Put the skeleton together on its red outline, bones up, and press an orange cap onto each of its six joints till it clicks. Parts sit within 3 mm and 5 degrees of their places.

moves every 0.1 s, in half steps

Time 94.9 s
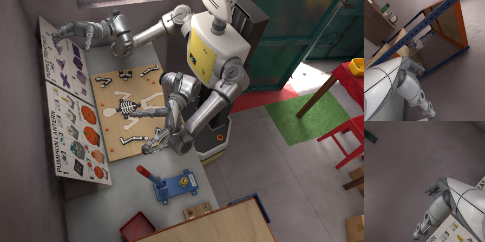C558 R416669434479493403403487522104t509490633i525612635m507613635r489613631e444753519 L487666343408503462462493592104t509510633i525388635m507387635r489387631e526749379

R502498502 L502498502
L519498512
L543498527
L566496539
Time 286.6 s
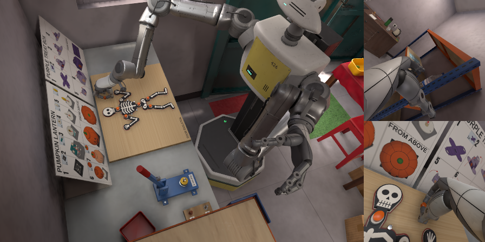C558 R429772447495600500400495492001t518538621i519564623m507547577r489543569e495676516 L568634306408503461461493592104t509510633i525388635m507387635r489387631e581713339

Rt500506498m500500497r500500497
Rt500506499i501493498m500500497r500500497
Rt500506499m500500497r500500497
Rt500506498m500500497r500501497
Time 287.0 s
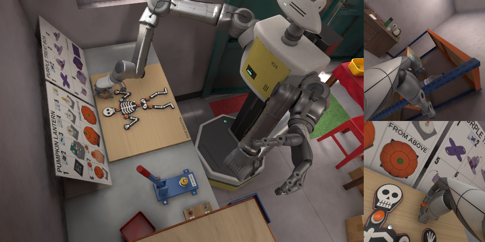C558 R429772447495600500400495492001t518539622i519564623m507547573r489544565e495676516 L568634307408503461461493592104t509510633i525388635m507387635r489387631e581713339

R504500500
R504494500t500506498m500500497r500501497
R504486500
R502476500t500506498m500500497r500501498
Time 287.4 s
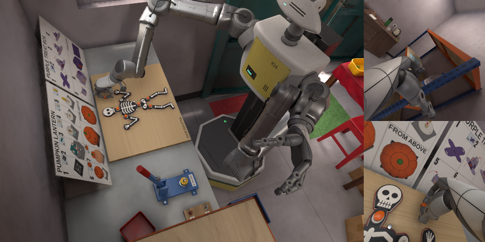C558 R429770447496600500400496492001t518539622i519564623m507547570r489545562e495675517 L568634306408503461461493592104t509510633i525388635m507387635r489387631e581713339

R508468499
R535466496t500506498m500501498r500501499
R565468493t500506498r500501499e506472517
R587480493t500506498
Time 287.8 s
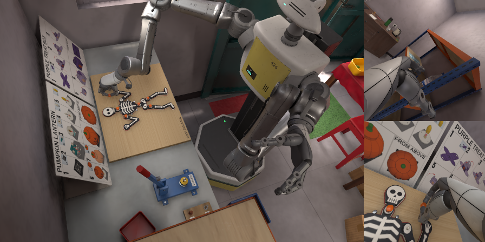C558 R438764446495600500400495492001t518539622i519564623m507548568r489546560e496670520 L568634307408503461461493592104t509510633i525388635m507387635r489387631e581713339

R593492492t500506498
R567500493t500506498
R537502496t500506498
R514502497t499506498
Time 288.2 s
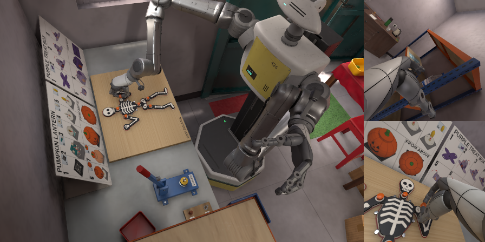C558 R450764445495600500400495492001t518539622i519564623m507548568r489546560e497670523 L568634306408503461461493592104t509510633i525388635m507387635r489387631e581713339

Rt499506498
Rt499506498
Rt499506498
Rt499506498
Rt499506498
Rt499506498
Rt499506498
Rt499506498
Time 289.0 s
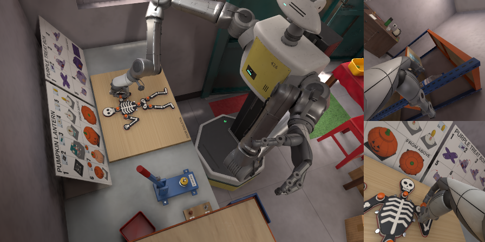C558 R450764445496600500400496492001t518539622i519564623m507548568r489546560e497670523 L568634306408503461461493592104t509510633i525388635m507387635r489387631e581713339

R502502500t499506498
R502508500t499506498
R504512500498500500500t499506498
R504512500t499506498
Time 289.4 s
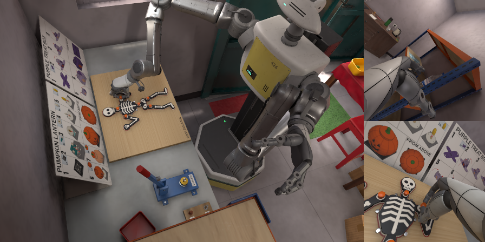C558 R450766445496600499400496492001t518539622i519564623m507548568r489546560e497671523 L568634306408503461461493592104t509510633i525388635m507387635r489387631e581713339

R502510500t499506498
R502508500t499506498
R502508500t499506498
R504506500t499506498
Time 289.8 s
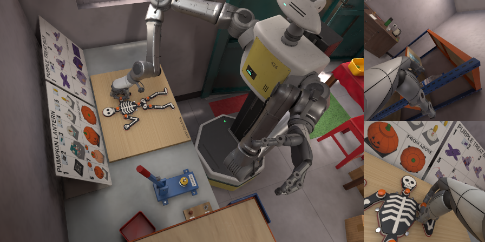C558 R450769445496600499400496492001t518539622i519564623m507548568r489546560e497673523 L568634306408503461461493592104t509510633i525388635m507387635r489387631e581713339

R504504500t499506498
R502502500t499506498
Rt499506498e497500488
Rt499506498
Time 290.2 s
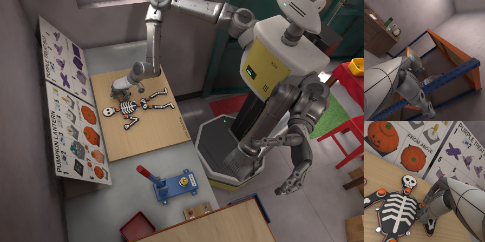C558 R450769445496600499400496492001t518539622i519564623m507548568r489546560e497673522 L568634307408503461461493592104t509510633i525388635m507387635r489387631e581713339

Rt499506498
Rt499506498
Rt499506498
Rt499506498
Rt499506498
Rt499506498
Rt499504499i501495498
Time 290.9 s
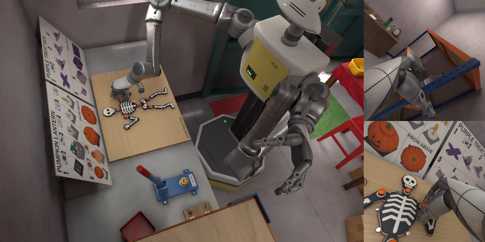C558 R450769445496600499400496492001t518539622i519564623m507548568r489546560e497673522 L568634306408503461461493592104t509510633i525388635m507387635r489387631e580713339

Rt500501499i501498499
Rt500499500i500501500
hold
Ri499501500
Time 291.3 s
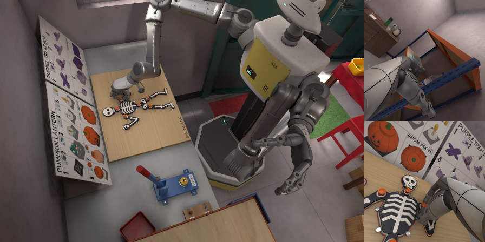C558 R450769445496600499400496492004t517537622i519566624m507548568r489546560e497673522 L568634306408503461461493592104t509510633i525388635m507387635r489387631e580713339

Rt500499500i500501500
Rt500497500i500503500
Rt499496500
Rm500499502r500499502
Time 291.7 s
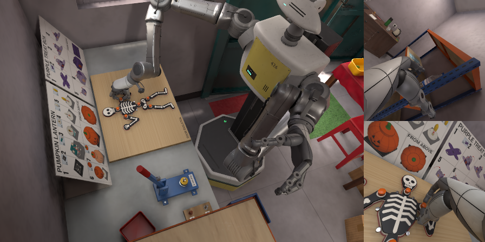C558 R450769445496600499400496492008t517534622i518568624m507548568r489546560e497673522 L568634306408503461461493592104t509510633i525388635m507387635r489387631e580713339

Rm500499506r500499505
R504496500m500498508r500497507
R504488500m500499508r500498507
R502482500m500500506r500499505
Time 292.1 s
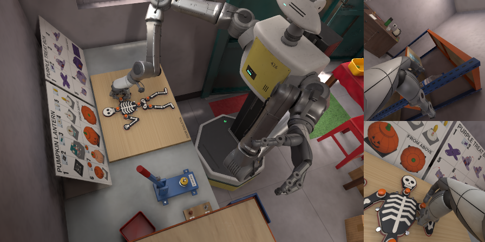C558 R450768445496600499400496492008t517533622i518569624m507546577r489543568e497672522 L568634306408503461461493592104t509510633i525388635m507387635r489387631e580713339

R502480500492498499500t500499500r500500504
R502482502486498499500m500501502
R501488506486500501500
R504492504488500501500
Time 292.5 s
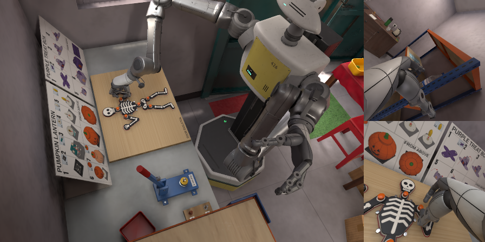C558 R450765445496600492400496492010t517532622i518569624m507547579r489543571e498671527 L568634307408503461461493592104t509510633i525388635m507387635r489387631e580713339

hold
hold
hold
Rt500503500i500496500m500500501
Rt501504500i500495500
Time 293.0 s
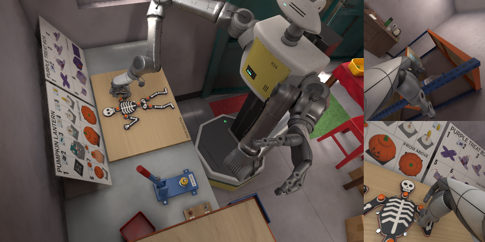C558 R450765446496599489400495492009t517532622i518568624m507547580r489543571e499672529 L568634306408503461461493592104t509510633i525388635m507387635r489387631e581713339

Ri500495500
Rt501504500i501495500
Rt501504500i501495500
Rt501504501i501495500
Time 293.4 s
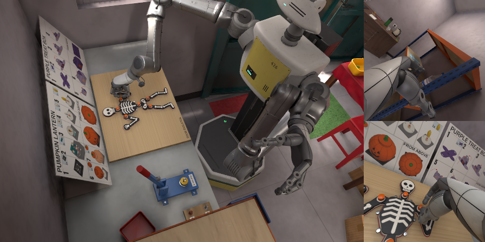C558 R450765446496599489400495492001t518538622i519562624m507547580r489543571e499672529 L568634307408503461461493592104t509510633i525388635m507387635r489387631e580713339

Rt500504501i500495500
Rt501504500i500495499
Rt501506500i500496500
Rt500502499i500498499
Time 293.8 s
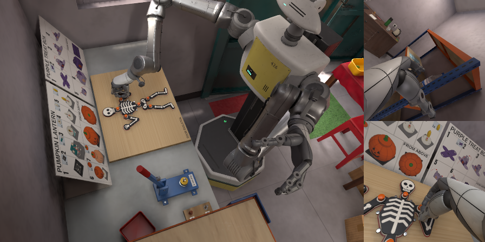C558 R450765446496599489400495492000t518542623i519556624m507547580r489543571e499672529 L568634307408503461461493592104t509510633i525388635m507387635r489387631e580713339

R502500500t501505498i501496498m500500498r500500499
R502506500m500500496r500500497
R502512500
R502516500t500504499m500500497r500500497
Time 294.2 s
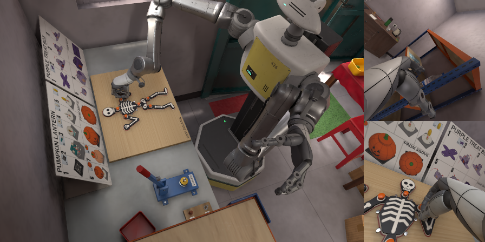C558 R450767446496599489400495492000t518543622i520556623m507547577r489544569e499673528 L568634307408503461461493592104t509510633i525388635m507387635r489387631e580713339

R502518500i500497499m500500497r500501497
R504528500t501506498i501495498
R504532500t501508498i501492497m500500497r500501497e495518487
R502534502t501508498i501493498m500500497r500501497e495516489
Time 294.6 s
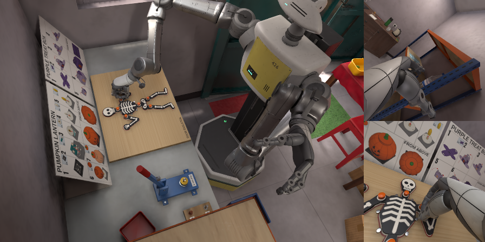C558 R450767445495599488400494492000t519543620i520555621m507547574r489545566e498674528 L569634307408502461461493592104t509510633i525388635m507387635r489387631e580713339

R502532502t501508499m500500497e495514487
Rt501509499m500500497r500501497
Rt501509499m500500497r500501497
Rt501509499m500501497
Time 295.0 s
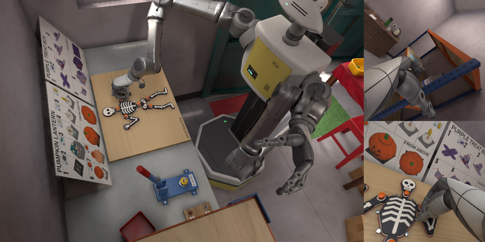C558 R450768445495599488401494492000t519543620i520554621m507547570r489546562e498674527 L569634306408502461461493592104t509510633i525388635m507387635r489387631e581714339

Rt501509499
hold
hold
R504510502t500506499i500497500m500500501
R504492502t498494505i498511506m500498503r500499504
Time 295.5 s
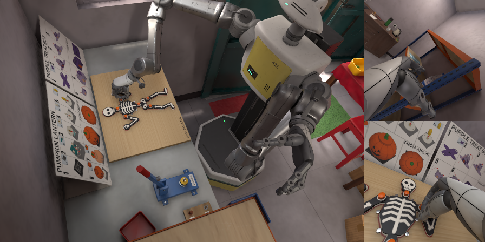C558 R450767445496599488400495492000t519543621i520555622m507548568r489546561e498674527 L569634306408503461461493592104t509510633i525388635m507387635r489387631e581714339

R502480502t495475507i496528508m499500506r500499506
R506470503t494468507i496533507m499499507r500497508
R514468503501496506500t496478504i498524503m499500507r500498507
R526472503501492514500t498489500m500500506r500499505
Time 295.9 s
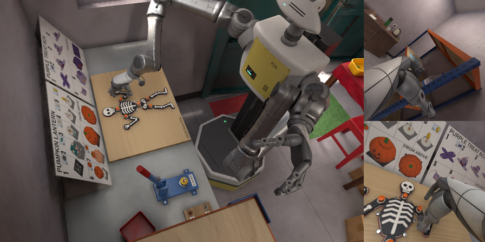C558 R451763446495599489401494491035t513515629i516586630m506547576r489543569e499671530 L568634306408503461461493592104t509510633i525388635m507387635r489387631e581713339

R542470504501484526500m500500504
R560460504500476536500e514504536
R576448506497472548500m500500501e518508542
R586444507495468552500
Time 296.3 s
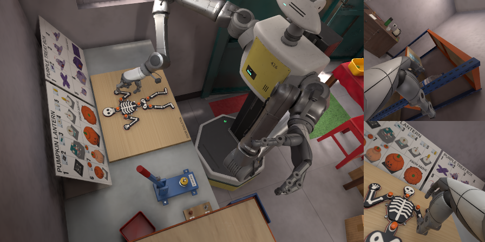C558 R461754447471595486408469476039t513513628i516589630m507547580r489543571e502671537 L568634306408503461461493592104t509510633i525388635m507387635r489387631e581713339

R584446509491470549500
R572454508489474543500
R554466506489480531500
R536478504492486521500t500501500
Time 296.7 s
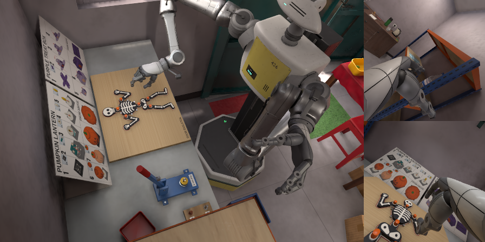C558 R475744448448581473428441464039t513512628i516589630m507547580r489543571e507675546 L568634307408503461461493592104t509510633i525388635m507387635r489387631e581713339

R522486502495492514500e502500504
R512494501e498498500
R506498499500498502500
hold
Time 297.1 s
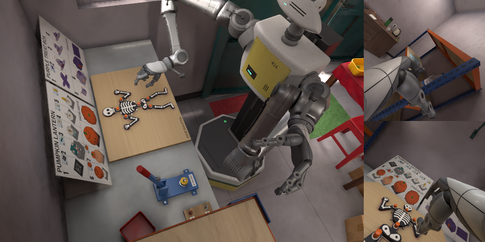C558 R478742448444577469433436463038t513513628i516589630m507547580r489543571e507676547 L568634306408503461461493592104t509510633i525388635m507387635r489387631e581713339

hold
hold
hold
hold
